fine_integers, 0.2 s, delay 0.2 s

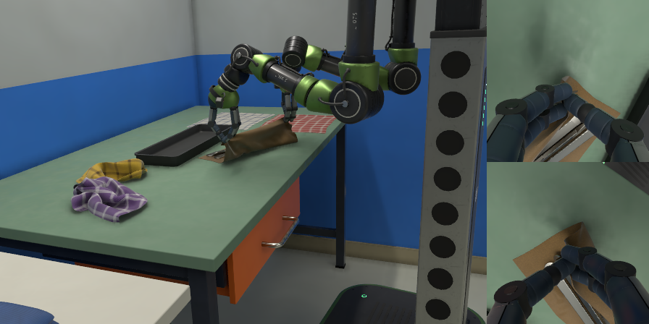R 419 -115 889, 4 -3 -100, -68 73 -5, 0, tips 0 -1 144, 12 2 147, -12 8 146. L 485 186 887, 4 2 -100, 95 30 5, 0, tips 0 5 146, 12 -5 147, -12 -7 147. Base. Camera -250 1322 1204, 49 -82 -28, -87 -50 -5
41876,-11498,88915,-11463,29005,-630,0,0,-126,14388,1152,196,14708,-1151,849,14582,48501,18642,88662,18416,25116,606,0,0,485,14557,1152,-452,14699,-1151,-746,14667,0,0,0

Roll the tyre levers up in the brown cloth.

38169,-10640,87639,-12419,28220,-1623,1,0,786,13937,1152,-897,14193,-1151,149,14289,45480,19664,87384,18519,24474,1415,0,0,-1161,13692,1151,911,14045,-1151,529,14089,7,-3,-2
